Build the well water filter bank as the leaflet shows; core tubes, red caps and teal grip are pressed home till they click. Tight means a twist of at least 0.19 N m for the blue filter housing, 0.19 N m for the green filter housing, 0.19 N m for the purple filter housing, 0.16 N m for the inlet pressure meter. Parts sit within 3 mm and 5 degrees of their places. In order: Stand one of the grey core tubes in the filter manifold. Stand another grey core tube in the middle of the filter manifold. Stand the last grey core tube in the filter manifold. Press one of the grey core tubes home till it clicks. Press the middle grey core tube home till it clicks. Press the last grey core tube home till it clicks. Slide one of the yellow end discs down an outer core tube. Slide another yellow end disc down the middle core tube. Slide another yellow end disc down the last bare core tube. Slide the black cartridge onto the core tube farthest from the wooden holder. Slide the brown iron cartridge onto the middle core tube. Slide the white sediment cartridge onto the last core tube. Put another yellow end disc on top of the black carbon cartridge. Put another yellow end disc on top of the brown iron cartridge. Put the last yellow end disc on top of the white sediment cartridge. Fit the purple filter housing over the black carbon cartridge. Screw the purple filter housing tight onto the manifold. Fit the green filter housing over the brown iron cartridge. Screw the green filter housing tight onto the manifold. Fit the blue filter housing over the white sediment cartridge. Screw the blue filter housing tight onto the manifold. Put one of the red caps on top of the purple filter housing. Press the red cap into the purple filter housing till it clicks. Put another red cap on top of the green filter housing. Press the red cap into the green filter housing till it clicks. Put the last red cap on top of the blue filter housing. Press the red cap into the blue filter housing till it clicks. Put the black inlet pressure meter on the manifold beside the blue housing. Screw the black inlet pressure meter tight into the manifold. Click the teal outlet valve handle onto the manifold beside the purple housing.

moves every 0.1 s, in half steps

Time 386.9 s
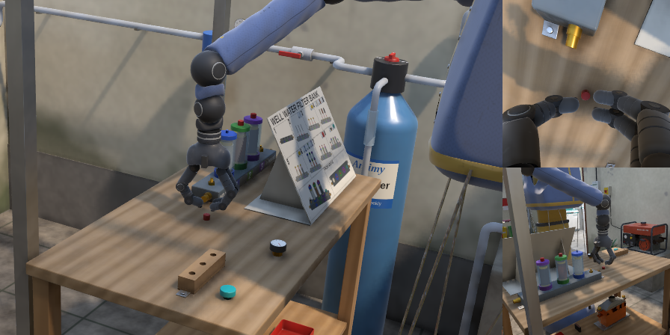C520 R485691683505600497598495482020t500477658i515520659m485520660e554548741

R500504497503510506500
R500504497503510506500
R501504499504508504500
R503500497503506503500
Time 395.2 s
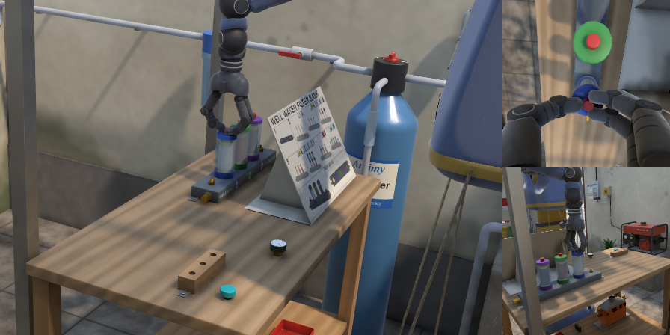C520 R493657740501600501592499460008t500483658i515513659m485514660e586525765

R500490497t500495500i500507500m500506500
R500484497t500495500m500506500
R502480496t500498500
R502478496m500502500
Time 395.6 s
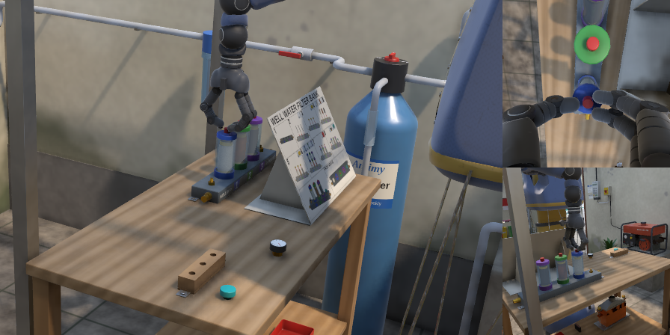C520 R493655740501600501592499460019t500478658i515519659m485520660e587524765

R502480496
R506486492
R512494489t500500501
Ri500500501
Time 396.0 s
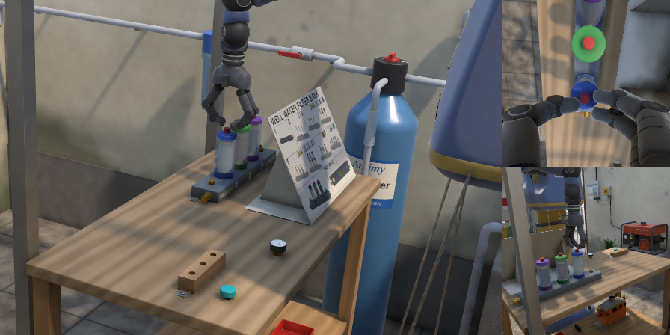C520 R494653739501600501592499460019t500478658i515520660m485520660e588523766

hold
hold
R502496496t500505500i500495500m500496501
hold
Rt500505500i500495500m500495501
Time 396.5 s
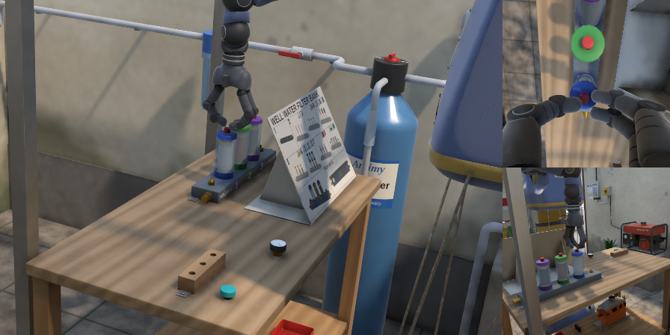C520 R494653739501600501592499460012t500482659i515516660m485517661e588523766

Rt500504500i500495500m500495500
Rt500503500i500495500m500494500
Rt500503500i500495500m500494500
Rt500504500i500495500m500494500
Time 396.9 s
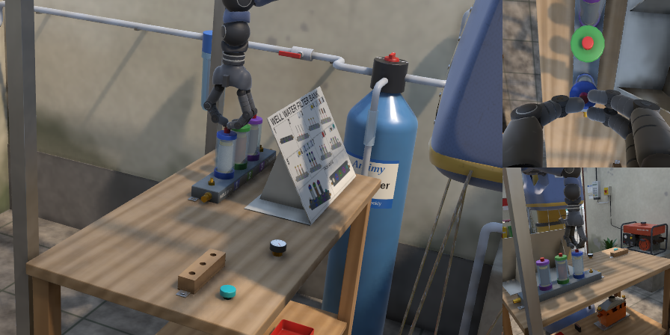C520 R494653739501600501592499460002t500486659i515511660m485511661e588523766

Rt500504500i500495500m500495500
Rt500505499m500496499
Rt500501499i500498499
Rt500508495i500493496m500492496
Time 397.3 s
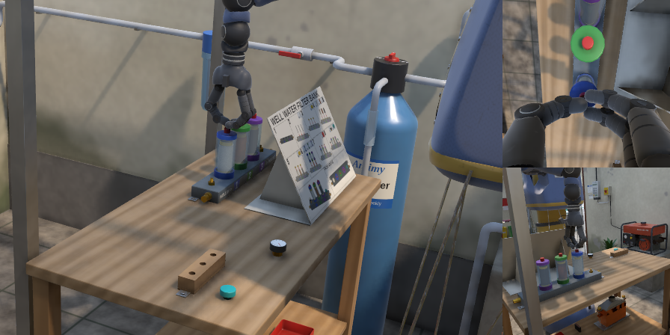C520 R494653739501600501592499460000t500490658i515507660m485507660e588523766

Rt500514490i500487492m500487492
Rt500519486i500483489m500484489
Rt500511493i500491495m500491495
Rt500505497i500497498m500497498
Rt500501500i500499500m500499500
Rt500499500i500501500m500501500
Rt500498501i500502501m500502501
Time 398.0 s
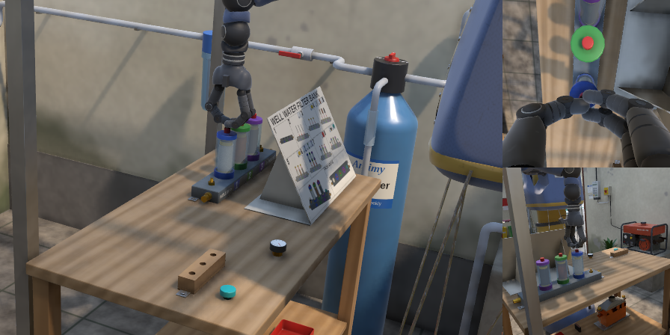C520 R494653739501600501592499460000t500493656i515504659m485504659e588523766

Rt500497501i500503501m500503501
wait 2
R503500497
R503504497t500507496i500495497m500495497
R503508497t500514491i500488493m500488493
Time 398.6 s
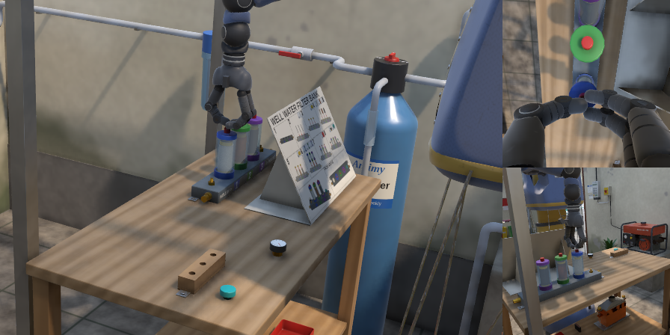C520 R494653739501600501592499460000t500491657i515506659m485506659e588524766

R503508497t500519487i500484490m500484490
R502508496t500514491i500488493m500488493
R502508496t500506496i500495497m500495497
R503510497t500502499i500498499m500498499
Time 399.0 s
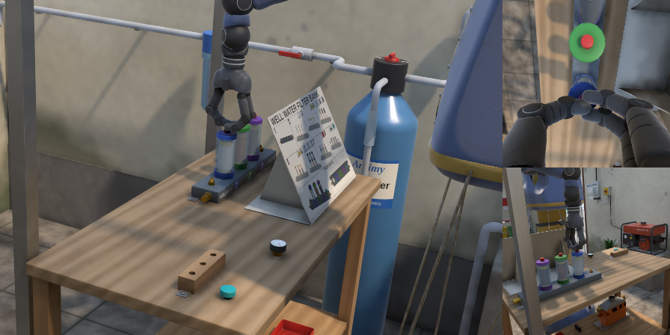C520 R494655739501600501592500460000t500496654i515503657m485503658e588525766

R503514497t500504498i500496498m500496498
R503518497t500513492i500488493m500488493
R504522496t500514491i500487492m500487492
R504524496
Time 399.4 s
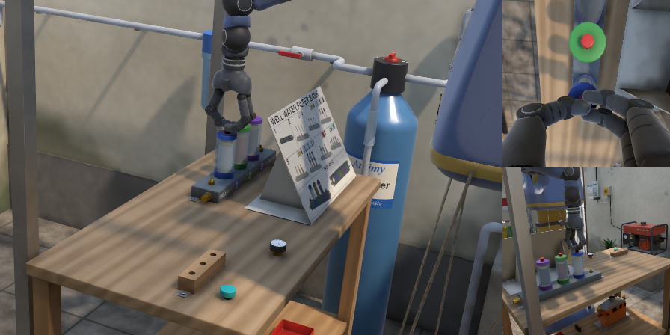C520 R494656739500600501592500460000t500496652i515503656m485503656e588525766

R506528495t500514493
R509530495i500487494m500488494
R500498497500500500500
R503498497
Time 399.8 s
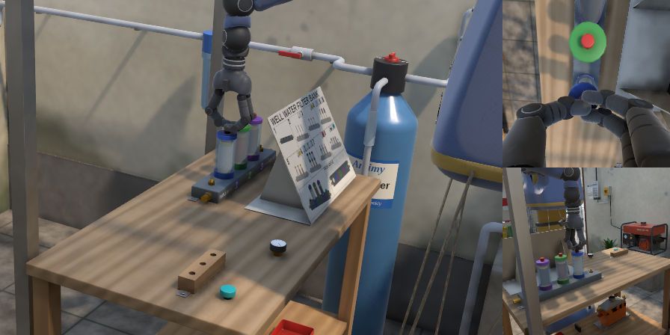C520 R494656739500600501592501460000t500496652i515502656m485502656e588525766

Rt500514492
Rt500512493i500489493m500489493
Rt500512494i500489494m500489494
hold
R504502496499500499500t500512493
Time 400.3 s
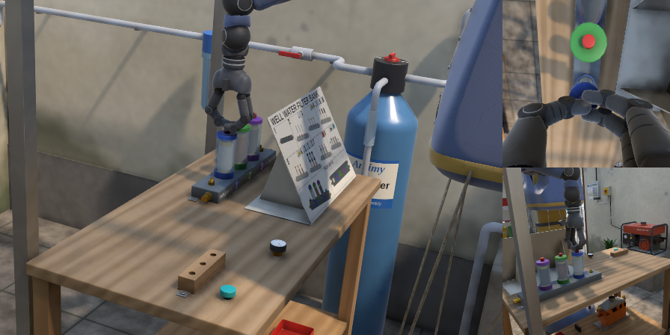C520 R494655739500600501592501460000t500496654i515503657m485503657e589525766

R506500495t500508495i500493495m500493495
R506496495t500496500i500505499m500505499
R504492496t500484504i500516502m500516502
R503488497t500482505i500517503m500517503
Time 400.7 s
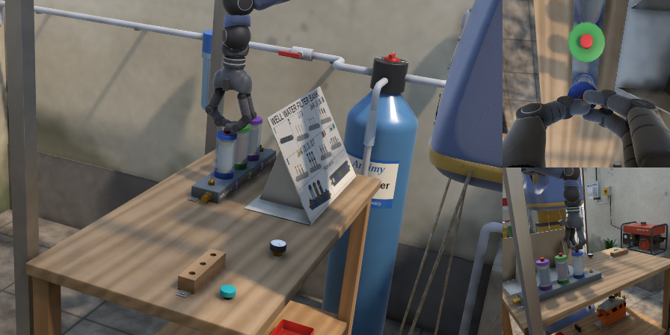C520 R495655739501600500592500460000t500492654i515507657m485507657e589525766

R500478497t500485504i500514503m500514503
R502470496
R502474496m500503500
hold
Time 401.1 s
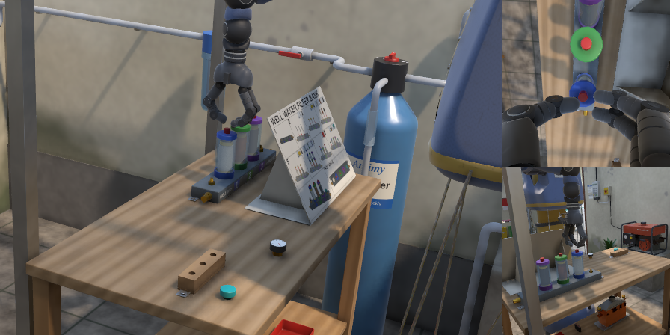C520 R495651739500600500592500460020t500478658i515521660m485521660e590523766

Ri500501500
hold
R501496499
Rt500496505i500505505m500505505
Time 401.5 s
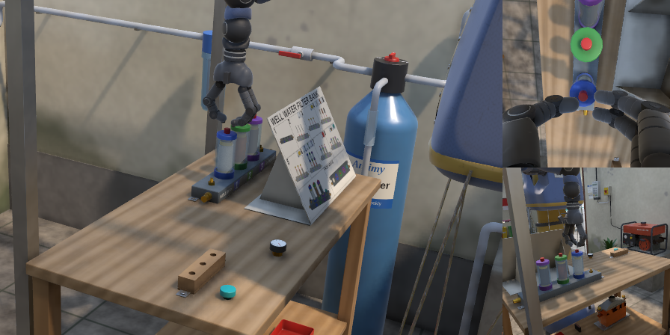C520 R494650739501600500592500460022t500477658i515521660m485521660e590523766

Rt500479515i500522515m500522515
Rt500453521i500547520m500547520
Rt500445515i500555514m500555514
Rt500453504i500547504m500547504
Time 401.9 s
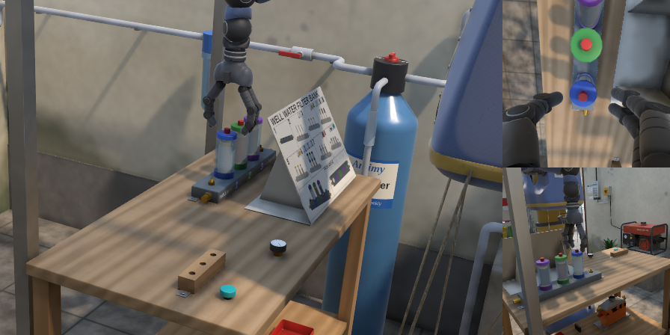C520 R495650739500600500592500460083t500447678i515552679m485552679e590523766

Rt500472497m500527498
Ri500513497m500513497
Rt500495498
R502498496t500500499i500501499m500500499
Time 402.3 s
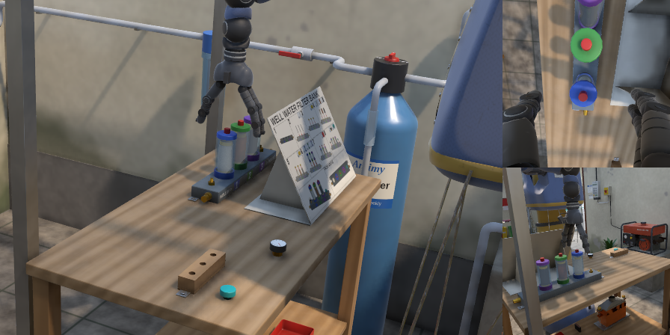C520 R495650739500600500592500460152t500409677i515590678m485589678e590523766

R501500480501498499500t500509500i500491500m500490500
R498506459t500512500i500488500m500488500
R496512439500498500500t500512500i500489500m500488500
R498516426500496500500t500508499i500490499m500489499e469512487
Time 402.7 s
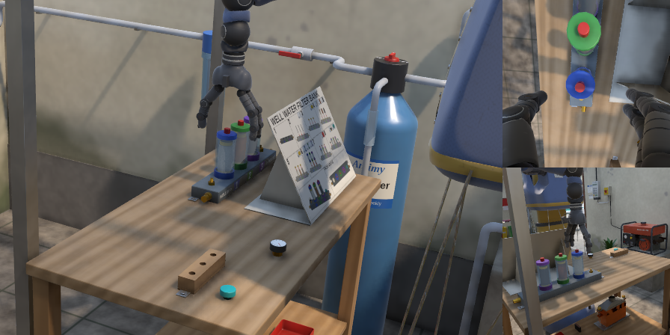C520 R494652732501600501592499461135t500421677i515578679m485578678e586524765

R498516421t500506500i500490500m500489500
R497516419500496500500t500505500i500489500m500488500
R498518421500496500500t500506500i500489500m500488500
R498516421500494500500t500507500i500489500m500488500
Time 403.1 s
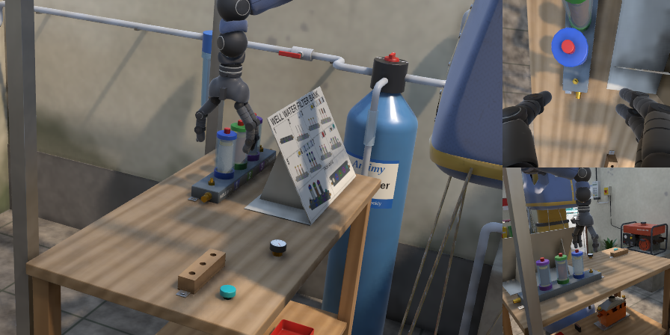C520 R493656715501600501593499464114t500428677i515566678m485564678e579527761

R501516421499494501500t500508500i500489500m500488500e463514480
R502516419499494501500t500508500i500489500m500488500
R507516421500494500500t500509500i500489500m500488500
R509514421500494500500t500509500i500489500m500488500
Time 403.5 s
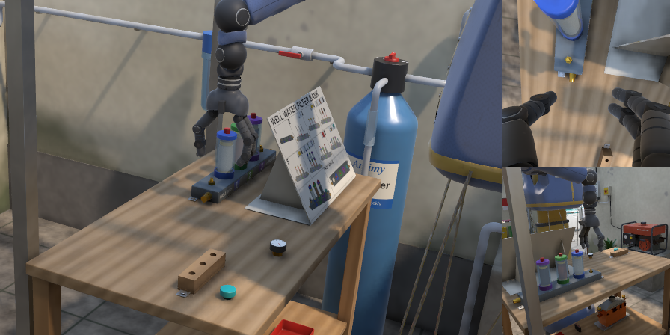C520 R493660701501600501595500468094t500436677i515555678m485551678e571530756

R518518422t500509500i500488500m500488500
R522520423499496499500t500509500i500488500m500488500
R526520425500494500500t500509500i500488500m500495500e474520480
R530518426500492500500t500511500i500495500m500495500e475514482
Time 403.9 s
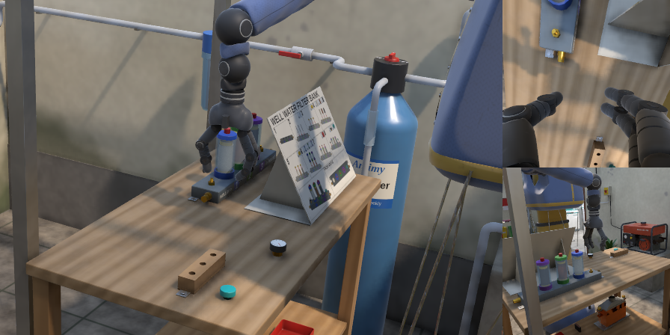C520 R496665683501600501596500472068t500448677i515540678m485537678e564534751

R535518428500494500500t500511500i500494500m500497500
R539518432500494500500t500512500
R543516434497494500500t500505499i500494499m500495499
R550518436497494500500i500499500m500499500
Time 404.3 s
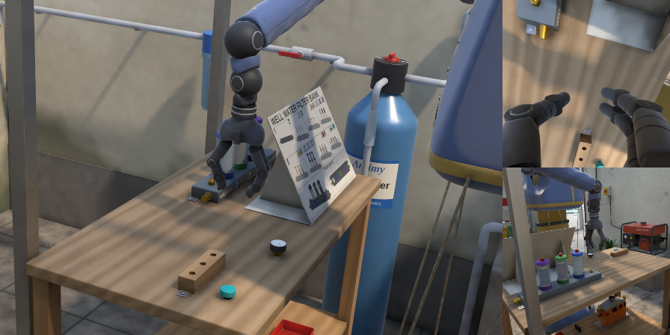C520 R504669669501600501597500477051t500461677i515534678m485534678e559538748

R551516440500496500500t500505499i500497499m500497500
R554516440500496500500t500517497i500490498m500490498
R554518440500494500500t500504500i500501500m500501500e484520482
R554518443t500499501
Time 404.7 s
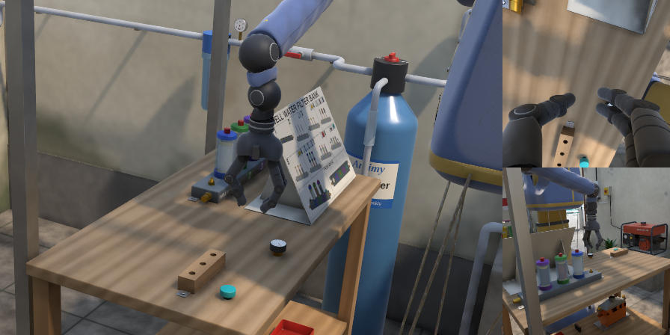C520 R514673658500600500598500479036t500470675i515528677m485528677e555543744

R554518440500496500500
R555520442499496499500
R548518448500496500500
R542520457
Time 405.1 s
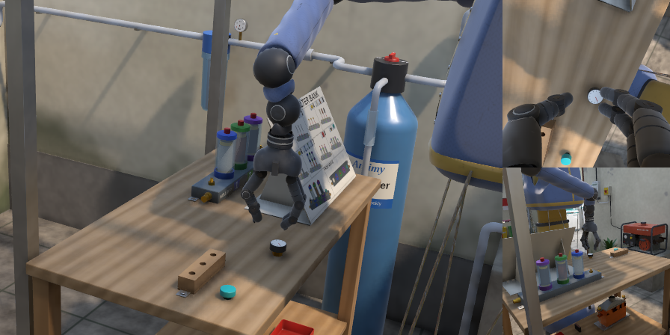C520 R526677644500600500599500483046t500465677i515533678m485533678e551549739

R525522471
R512520486
R503516497
R500508500
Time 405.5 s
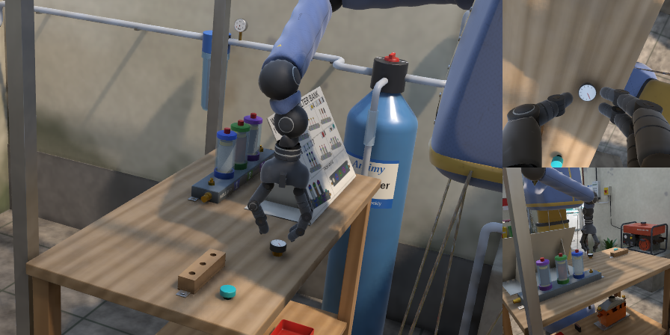C520 R529682641500600501599500483046t500465677i515534678m485533678e550553736

hold
R500500497
hold
hold
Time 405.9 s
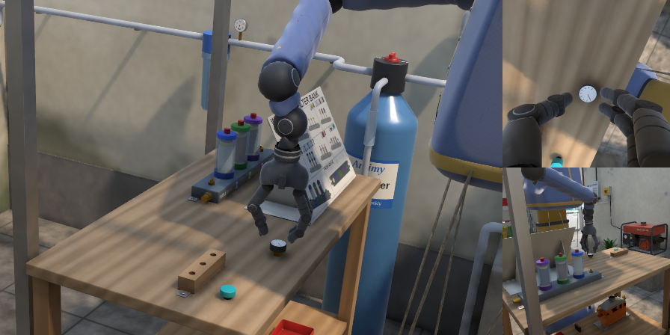C520 R529683641500600501599500483046t500465677i515534678m485533678e550554736

R501512499t500502500i500499500m500499500e503502503
R503530497t500503499i500498500
R502538496t500507498i500495499m500495499
R502536496t500502500i500499500m500499500
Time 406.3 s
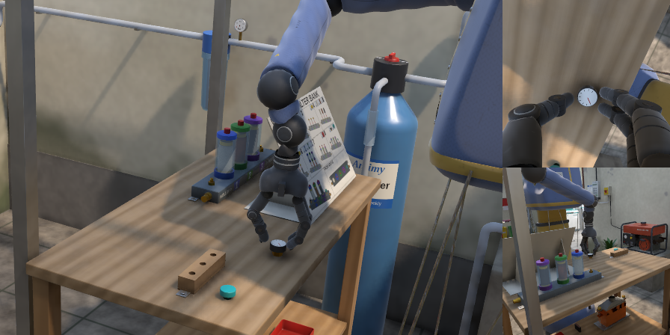C520 R529688641500600501599500483042t500468676i515532678m485532678e549557735

R500524497t500505499i500496499m500496499
Rt500503501i500496501m500497501
R501500499500498500500
Rt500503501i500496501m500497501
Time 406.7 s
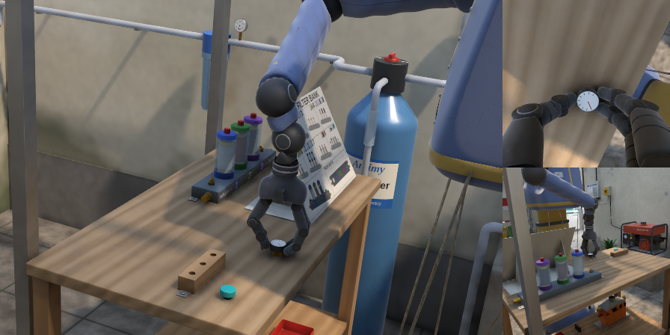C520 R529692641500600501599500483034t500472676i515529678m485529678e550559735

Rt500499500i500501500m500495500
Ri500501500m500495500
Rt500501499i500498499m500499499
Rt500508498i500493498m500497498
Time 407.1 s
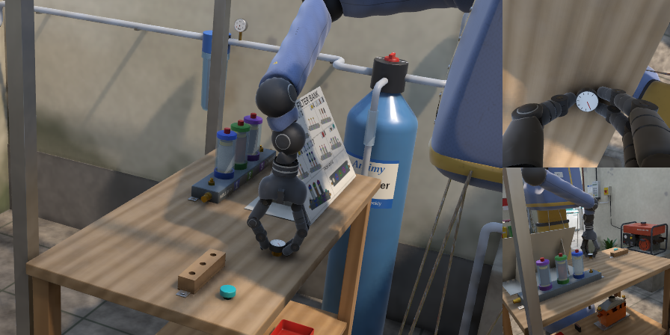C520 R529692641500600500599500484034t500471676i515528678m485526678e550559735

Rt500513497i500490498m500495498
Rt500510498i500493499
R503496497t500509498i500492498m500493499
R501486499i500491497
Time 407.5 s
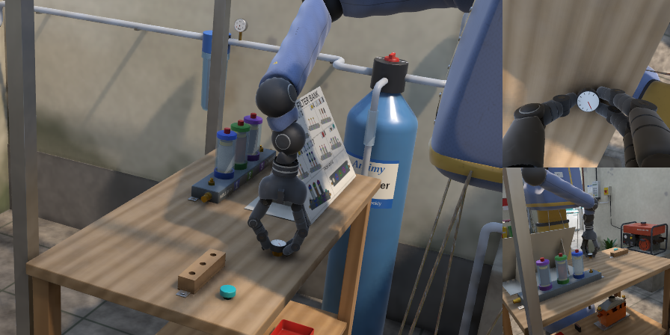C520 R529692641500600500599500484030t500474676i515527678m485526678e550559735

R498476504t500509497m500493498
R485472525500502500500
R469474550500504500500
R455472573500504500500t500511497i500491498m500493498
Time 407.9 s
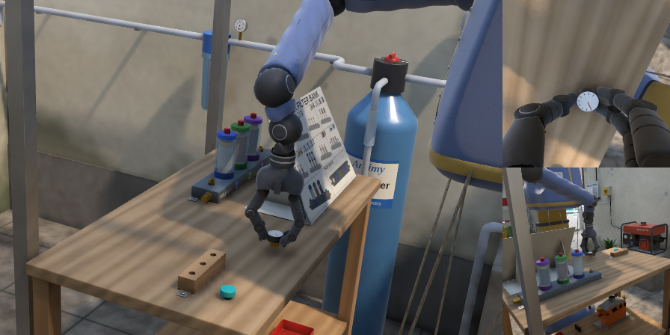C520 R526687647500600500598500483030t500474676i515527678m485526678e553555739

R451470585500504500500t500512496i500490497m500492498e544460549
R448470591500506500500t500513495i500489496m500491497e544454549
R449470587500508500500
R454472577
